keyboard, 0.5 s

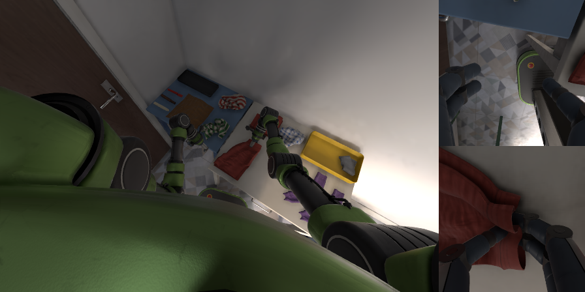R 222 882 395, -4 100 -6, 55 7 84, 0, tips 0 -12 143, 12 4 146, -12 1 145. L -127 810 339, -2 100 1, 88 2 -48, 75, tips 0 47 146, 12 -45 146, -12 -45 147. Base. Camera 1670, 0 92 39, 100 0 0

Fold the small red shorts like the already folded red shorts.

R> a6 r20 s9 i10 l6
